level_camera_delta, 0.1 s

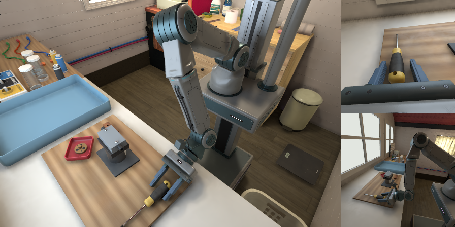R -35 586 286, -65 42 -64, -70 1 71, 52. Camera 616, 0 67 74, 100 0 0

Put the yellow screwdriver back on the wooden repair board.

R501491501
